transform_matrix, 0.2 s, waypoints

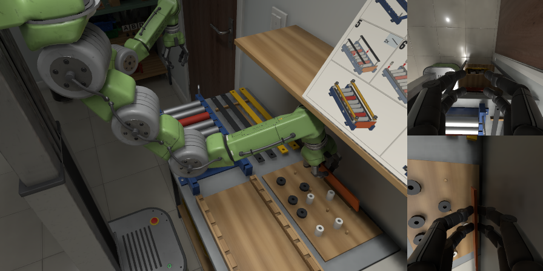R 655 -340 99, 43 0 -90, 90 1 43, 0, tips 18 -8 146, 18 8 146, -18 8 146, -18 -8 146. L 443 420 128, 0 0 -100, 100 0 0, 33, tips 18 25 147, 18 -25 147, -18 -25 147, -18 25 147. Base. Camera 118 -758 799, 25 69 -68, 92 -39 -5
right matrix: -0.006 0.904 0.428 0.655 1.000 0.009 -0.005 -0.340 -0.008 0.428 -0.904 0.099; gripper: 0.000; thumb: 0.018 -0.008 0.146; index: 0.018 0.008 0.146; middle: -0.018 0.008 0.146; ring: -0.018 -0.008 0.146
left matrix: 0.000 1.000 -0.001 0.443 1.000 0.000 0.001 0.420 0.001 -0.001 -1.000 0.128; gripper: 0.033; thumb: 0.018 0.025 0.147; index: 0.018 -0.025 0.147; middle: -0.018 -0.025 0.147; ring: -0.018 0.025 0.147
base: 0.000 0.000 0.000

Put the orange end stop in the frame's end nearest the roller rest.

right matrix: -0.084 0.883 0.462 0.618 0.995 0.097 -0.005 -0.329 -0.050 0.460 -0.887 0.104; thumb: 0.018 0.002 0.142; index: 0.018 -0.006 0.140; middle: -0.018 -0.006 0.140; ring: -0.018 0.006 0.140
left matrix: 0.000 1.000 0.000 0.442 1.000 0.000 0.000 0.420 0.000 0.000 -1.000 0.128; index: 0.018 -0.024 0.147; middle: -0.018 -0.024 0.147; ring: -0.018 0.024 0.147
